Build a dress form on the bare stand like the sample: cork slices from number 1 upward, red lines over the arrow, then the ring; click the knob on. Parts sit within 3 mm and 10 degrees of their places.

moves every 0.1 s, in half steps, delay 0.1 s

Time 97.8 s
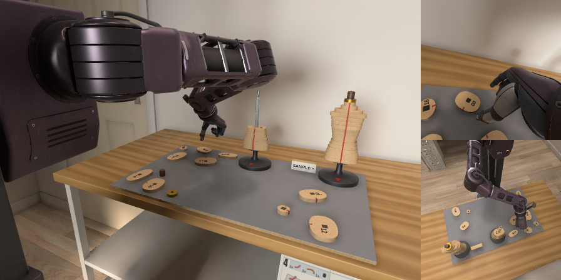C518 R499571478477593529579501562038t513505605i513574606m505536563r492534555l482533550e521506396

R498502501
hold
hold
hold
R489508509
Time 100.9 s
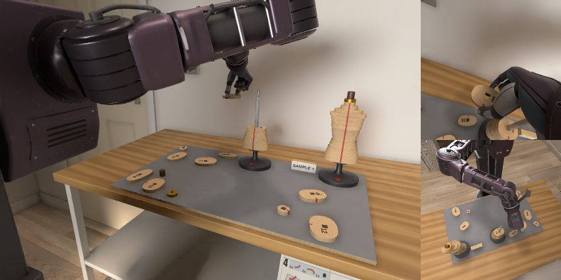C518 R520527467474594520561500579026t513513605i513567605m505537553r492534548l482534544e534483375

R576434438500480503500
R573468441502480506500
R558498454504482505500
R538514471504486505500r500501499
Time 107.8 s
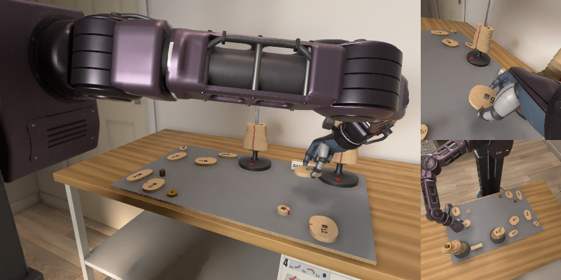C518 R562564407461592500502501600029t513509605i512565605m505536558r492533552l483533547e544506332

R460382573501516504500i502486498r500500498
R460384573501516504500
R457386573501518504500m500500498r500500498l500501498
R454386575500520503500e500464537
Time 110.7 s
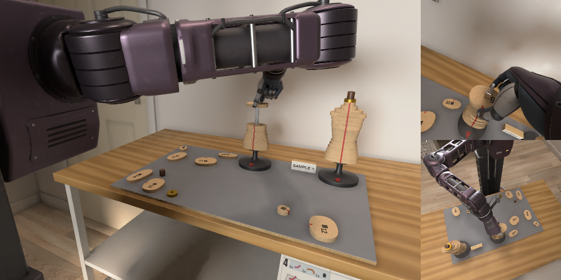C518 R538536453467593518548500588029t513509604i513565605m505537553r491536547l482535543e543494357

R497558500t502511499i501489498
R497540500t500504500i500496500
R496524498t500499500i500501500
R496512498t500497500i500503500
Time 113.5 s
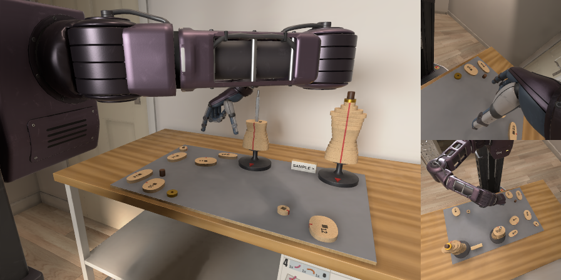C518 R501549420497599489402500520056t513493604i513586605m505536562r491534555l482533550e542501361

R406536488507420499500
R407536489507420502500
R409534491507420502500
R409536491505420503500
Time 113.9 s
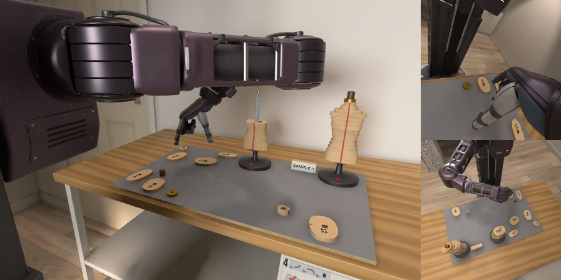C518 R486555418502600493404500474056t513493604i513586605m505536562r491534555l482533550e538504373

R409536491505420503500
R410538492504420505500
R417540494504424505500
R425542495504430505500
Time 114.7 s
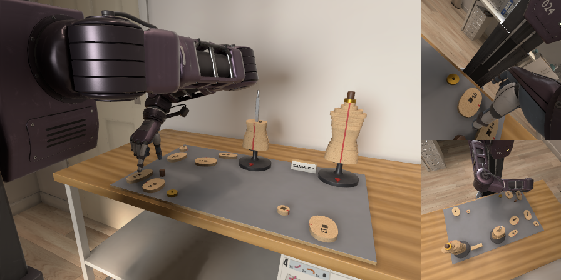C518 R457570416500600500463500407056t513493604i513586605m505536562r491534555l482533550e514507402

hold
hold
R499502498e497488503
R500506497e500482503
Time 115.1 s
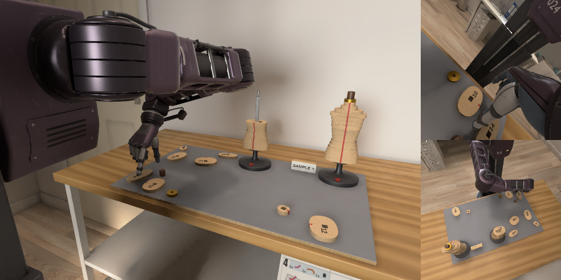C518 R457571416500600500465500406056t513493604i513586605m505536562r491534555l482533550e512507403

R503516495503502500500e498482501
R508530494e498492501
R510544494e494490505
R509560495t500506500i500494500e480502514
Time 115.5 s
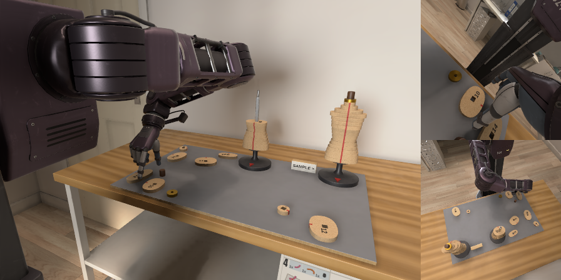C518 R458575415500600501464500407056t513493604i513586605m505536562r491534555l482533550e512505403

R506550498499498498500i500493500e483504511
R502530499t500505500i500494500
R499516498500500500500t500505500i500493500
Rt500503501i500496501
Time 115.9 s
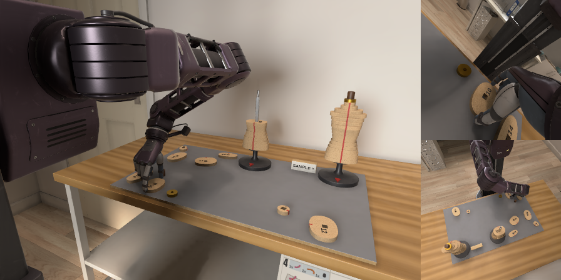C518 R459584414500600500465500406047t513498604i513579605m505536562r491534555l482533550e509506405

Rt500509501i500491501m500500499r500500499l501500499
Rt501514501i501486501m500500497r500500497l501500498
Rt501516501i501484501
Ri501484500m500500497l501500498
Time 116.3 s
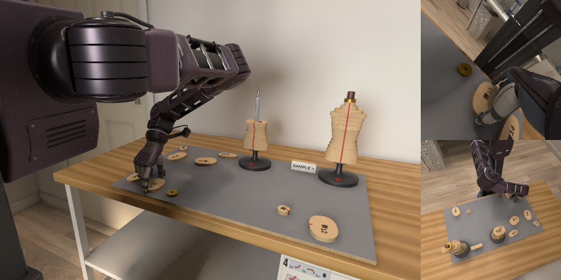C518 R459584414500600500465500406045t513499605i513578605m505536561r491534554l482533549e510506405

R499502498m500500497r500500498l500500498
Rr500500498
Rm500500497r500500498l500500498
hold
Rm500500497r500500498l500501498
hold
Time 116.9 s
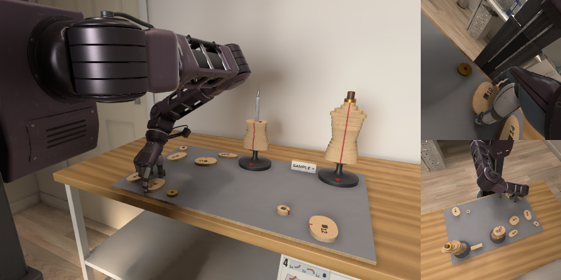C518 R459584414500600500465500406045t513499605i513577605m505537556r492534550l482533546e510506405

hold
R499492498500508500500m500501499r500501498l500501498
R497484497501518502500
R498482494503538503500
R498488491503556503500e545488467
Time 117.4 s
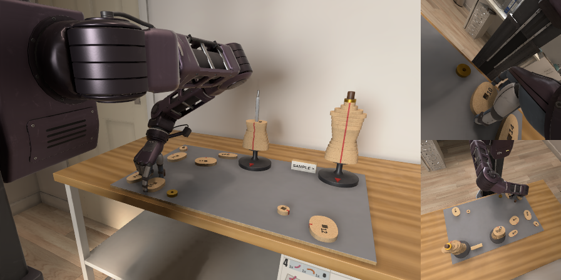C518 R459583414499600500460500408045t513499605i513577605m505537553r492535548l482535543e511505404

R498494491503568503500m500500499r500501499e551490458
R496496493503574503500e552490456
R498496494503576503500e548488454
R499498496503576503500
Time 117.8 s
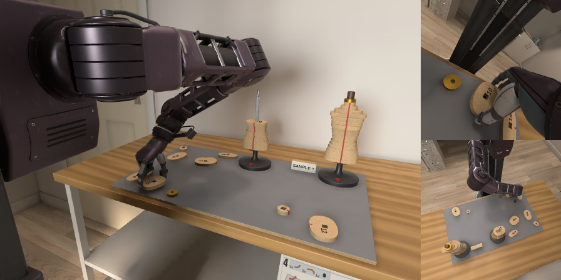C518 R459581413498600503427501432046t513499605i513577605m505538553r492535547l481535543e520503397

R502494499501574502500
R501498502498572501500e531488466
R504498505497568500500e527494467
R504498505494564500500e524500469
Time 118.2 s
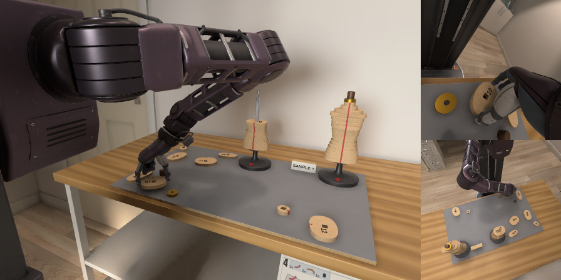C518 R460581413499600504403500475046t513499605i513577605m505537552r492536547l481535543e527500389

R504500505494558500500e521504475
R504500505493550501500e518506477
R502500506494542502500
R501502504496536501500
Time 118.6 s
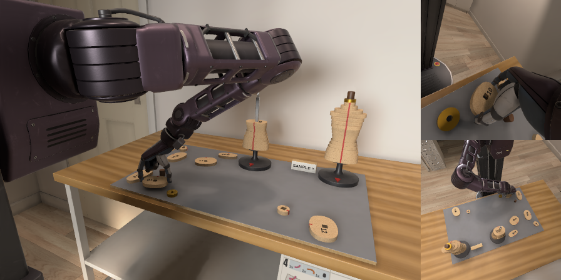C518 R461581414500600501401500514046t513499605i513577605m505537552r492536547l481535543e531501384

R501500504497534500500
R500500503497536500500
R497500503497544500500e525560455
R496502501498552501500
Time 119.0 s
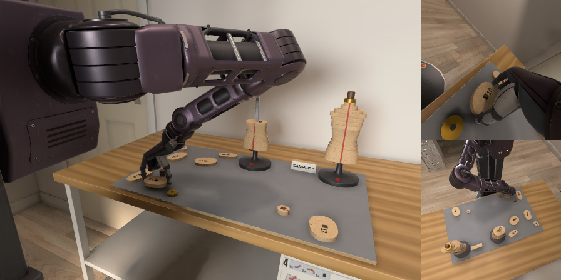C518 R461581415499600498408500540046t513499605i513577605m505537552r492536547l481535543e534505380

R494502500500558500500
R490504501503560497500
R488506502505554496500
R487508500503546497500t500511501i500489501
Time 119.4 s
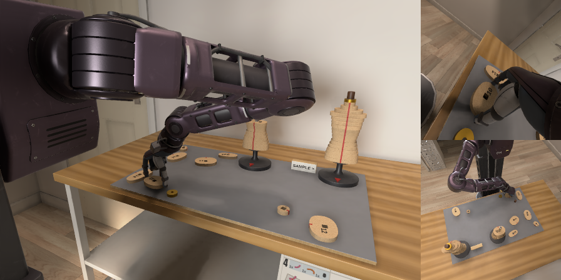C518 R460582415499600498429501571046t513499605i513577605m505537552r492536547l481535543e535520372

R492512499503530497500t500504500i500496500
R493514498502518499500t500499500i500501500
R497510500502508499500t500497500i500503500
R497504500t500495500i500505500
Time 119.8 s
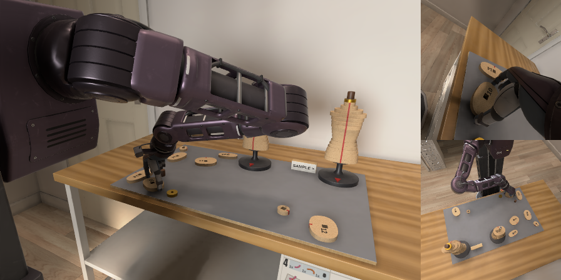C518 R459584415500600500444500583047t513498604i512578605m505537552r492536547l481535543e534526371

Rt500492499i500509499m500499504r500500503l500499503
Rt500496499i500507499m500500505r500499503
Ri500503500m500500505r500498506l501498505
Rm500500505r500500504l500500503
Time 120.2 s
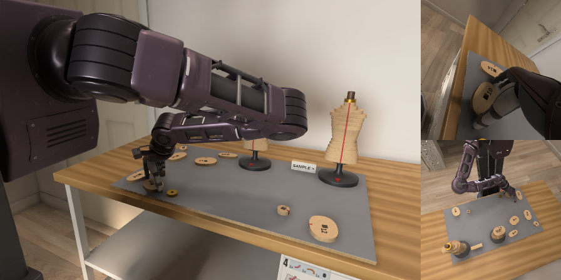C518 R459584415500600500445500583059t512491604i512588604m505537556r492535549l481534545e534526371

R498490501500498500500m500500505r500500503l500500502
R498476501498494501500m500500504r500500502l500500501
R497464503495480504500r500499502l500500501
R495456504492464506500
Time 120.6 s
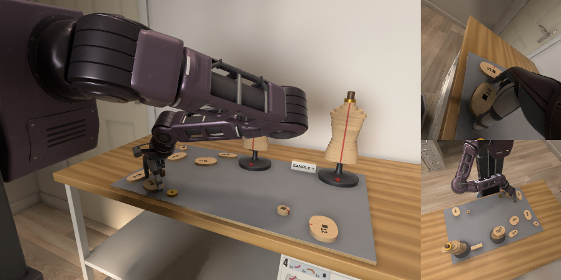C518 R459583415500600500443500582058t512491604i512587604m505537562r492534553l482534548e534525372

R492460506492452509500r500500501l501499502e508418525
R491468508491448511500t500503501i500497501
R491478508491450508500t500508501i500492501
R491484508491452505500
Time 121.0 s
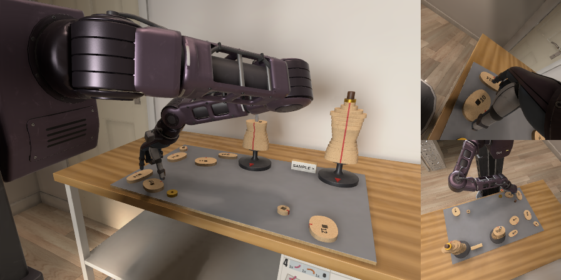C518 R458575416495600493420500560056t512493604i512586605m505537562r492534555l482533550e535508378

R491488508491452505500i500495500
R490490506491452505500t500504500i500497500
R490490506490448503500i500496500l500500499
R490492503488442502500t500501500i500499500l500501500
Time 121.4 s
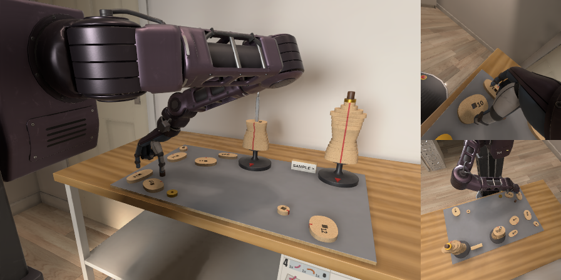C518 R457573417495599487407500536045t513500605i512578605m505537562r492534555l482532550e532503383

R490492506486434502500t500503500i500497500
R491494508483430501500t500501500i500501500
R492496509480428498500
R493500511479428497500t500499500l500499500e427508569
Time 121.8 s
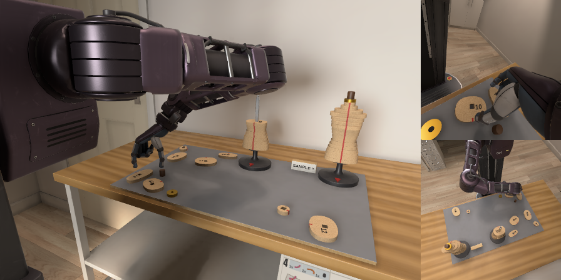C518 R456571418502597478400501496041t513503605i512576605m505537562r492534555l482533550e525508391

R495504509482434494500e423490567
R498508507485444494500e424478562
R501512502489460493500e444482542
R502516496495476494500e466488521
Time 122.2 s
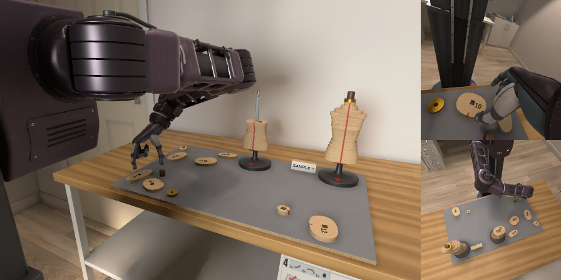C518 R456572420515594469411499454042t513502605i512577605m505537562r492534555l482532550e512507403

R502512496e485494510
R502506496
R499504498500500500500
hold
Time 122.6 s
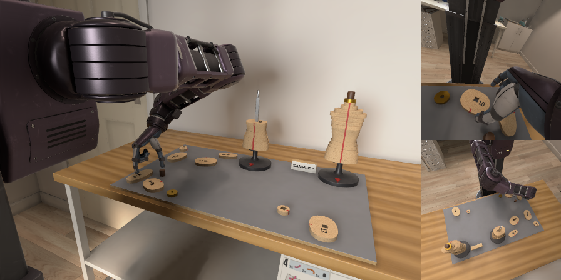C518 R456574419521593469417500445042t513502605i512577605m505537562r492534555l482532550e507506406

hold
R499502496
R501508492
R507530481500502500500
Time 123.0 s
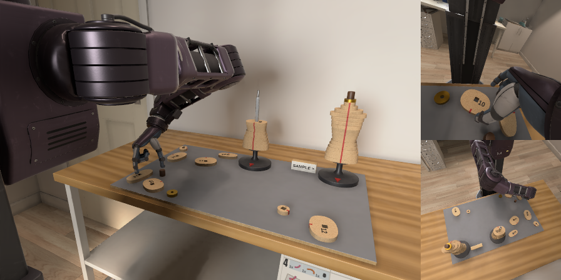C518 R456574419521593469417500445042t513502605i512577605m505537562r492534555l482532550e507506406

R511550475t500504500i500495500
R509552479
R502538490i500495500
R499520498t500503500i500495500
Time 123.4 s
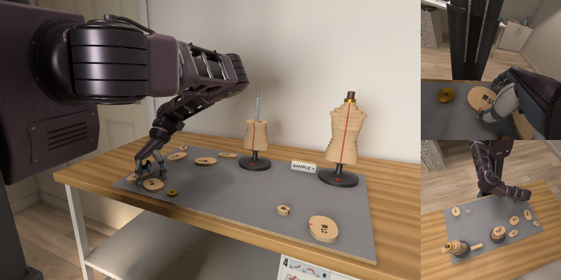C518 R458583415520593468416500446037t513505605i512573605m505537562r492534555l482532550e509511405

Rt500503500i500495500
R499502498t500503500i500495500
Rt500501500i500498500
R499500498t500506500i501493500m500500499r500500499l500501499
R500490500500502500500t501512500i501488499m500500497r500500497l501500498
R504476502500504500500t501513499i501487498l501500498e507478499
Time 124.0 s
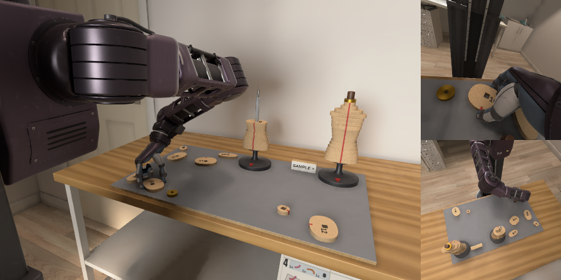C518 R458585415520593469416500445034t512507605i512569605m505537562r492534555l482533550e509513405

R518450509500516500500t501515499i501486498m500500497l501500498
R540426519500534500500m500500497r500500498l500500498
R561408529500554500500r500500498l500500498
R575408533499564498500m500500497r500500498l500500498
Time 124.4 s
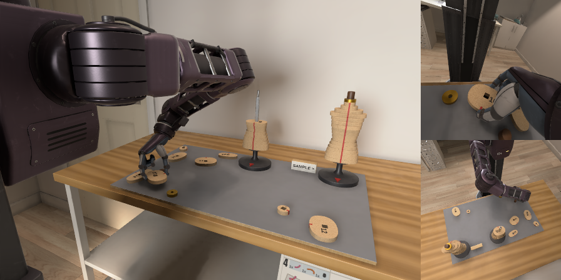C518 R462576417517593467411500455032t513507605i512568605m505537558r492534552l483533547e514507402

R579412535499568498500e569444429
R583412537499570498500m500500498r500500498l500501498e560446429
R583414537500572500500m500500498r500500498e555452425
R584418534500572500500e548462426
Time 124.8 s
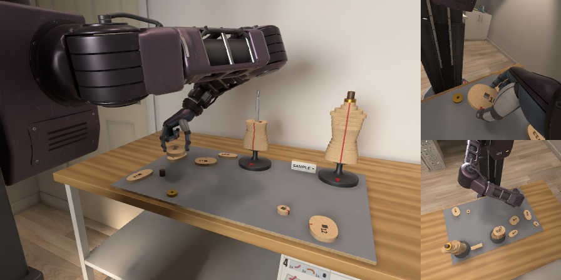C518 R479557425499593462400500503032t513507605i512568605m505537555r492534549l482533545e530494385

R584420534500572500500e539460428
R584422534500572500500m500501499r499501499l500501499
R585422536502574499500
R585424533502572499500e525484437
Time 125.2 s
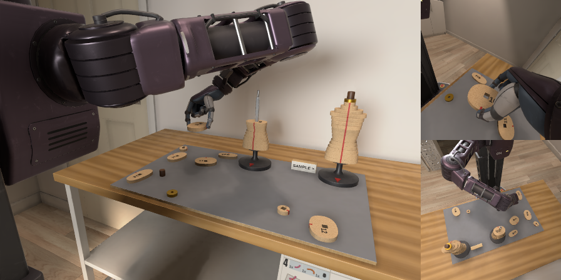C518 R495542432481593467413500549032t513507605i512568605m505538553r492534548l482534544e537488372

R585424533502574499500e519480442
R584428531502574499500r500501499
R581434531502574496500
R580438532500576497500
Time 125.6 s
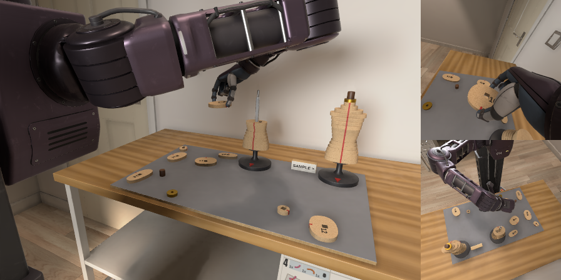C518 R509529438470593479442500581033t513507605i512568605m505538553r491535548l482535543e539485364

R581444534500578497500
R578452534502576499500
R570468533502574499500
R563482531500572500500e498486491
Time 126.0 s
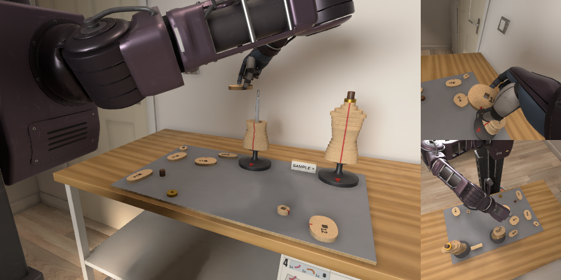C518 R525518445464593496488500599033t513507605i512568605m505538553r491535547l482535543e539479358

R550496528500566500500e499492498
R536508524501554502500e500498500
R521514519501540502500e500500503
R510516512500526500500e501506504
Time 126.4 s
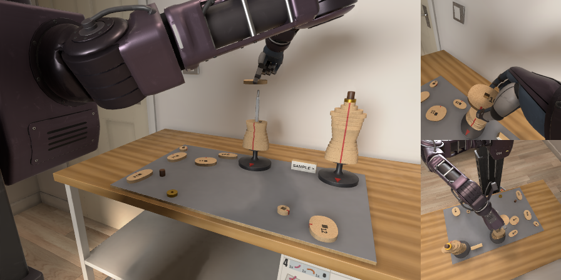C518 R536517451465593511531500595033t513507605i512568605m505538553r491535547l482535543e539477357

R505510506500516500500
hold
hold
hold
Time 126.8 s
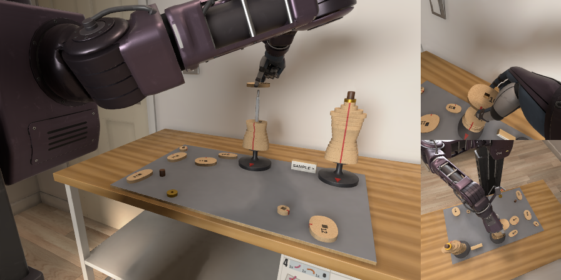C518 R538519453466593516543500590033t513507605i512568605m505538553r491535547l482535543e539478357

hold
hold
R494498500
hold
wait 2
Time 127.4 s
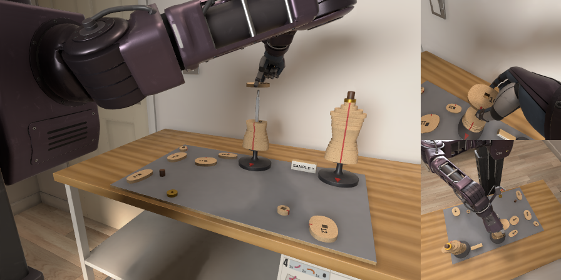C518 R538519453466593516543500590033t513507605i512568605m505538553r491535547l482535543e539478357

R499506498
R500514497500502500500
R499526496
R497532497
R497534500
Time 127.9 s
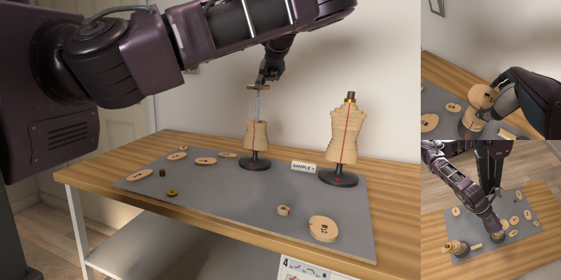C518 R538521453466593516544500590033t513507605i512568605m505538553r491535547l482535543e539479357

R497532500
R497534500e507526499
R496538498
R497550500
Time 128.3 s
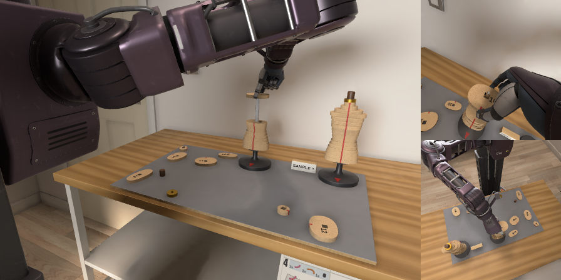C518 R538529453466593516544500590033t513507605i512568605m505538553r491535547l482535543e541483357

R497564500
R497568500
R497562500t500511499i501490499r500501500
R499548498t500504500i500497500r500501500
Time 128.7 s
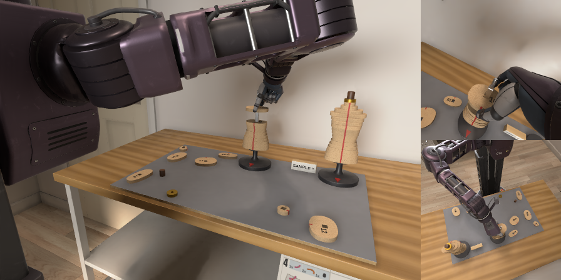C518 R538541453466593516544500590033t513507605i512568605m505538553r491535547l482535543e541488358

R497532497t500499500i500501500r500499500
R496516498t500497500i500503500r500499500
Rt500495500i500505500
Rt500491500i500511500m500499504r500500503l500499501
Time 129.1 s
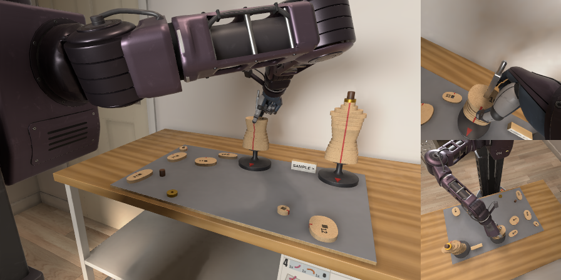C518 R538547452466593516544500590036t512506605i512570605m505538553r492535547l482535543e542490359

Rt500495500i500508500m500500505r500499503l500498505
Rt500499500m500500505r500499506
R505492496m500500505l500500503
R514484488500502497500i500499500m500499504l501500501
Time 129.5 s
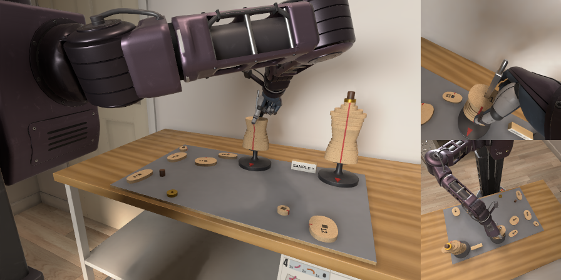C518 R538547453466593516544500590047t512499605i512579605m505538558r492534551l482533547e542490359

R521470475500510497500m500499503r500500502l501500501
R522458461498522494500r500500502
R507456452494532492500l500500502e506484451
R487464453492538491500e505494459
